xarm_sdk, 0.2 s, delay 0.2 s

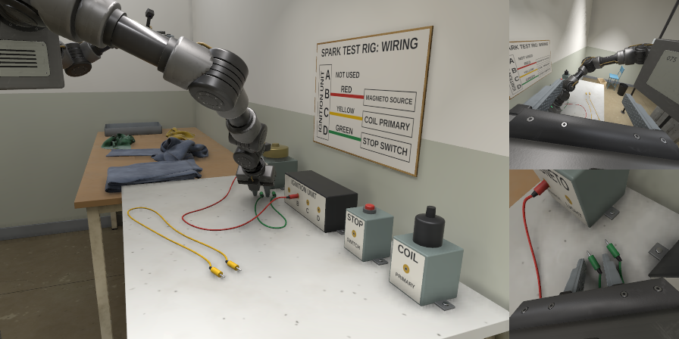R 650 -283 16, 56 33 -76, 51 -86 0, 31. L 493 59 494, -33 -94 -9, -94 34 -5, 110. Base. Camera -163 -1102 383, 67 70 -25, 72 -69 0
right.set_servo_cartesian([650.2, -282.9, 15.6, -179.9, -40.2, 30.5])
right.set_gripper_position(237)
left.set_servo_cartesian([493.0, 58.6, 493.8, -152.3, -83.9, -137.3])
left.set_gripper_position(850)
base.move(0.0, 0.0, 0.0)

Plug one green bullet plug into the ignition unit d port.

right.set_servo_cartesian([650.3, -282.9, 13.4, -179.9, -40.2, 30.5])
right.set_gripper_position(5)
left.set_servo_cartesian([493.6, 58.4, 493.6, -152.5, -83.9, -137.1])
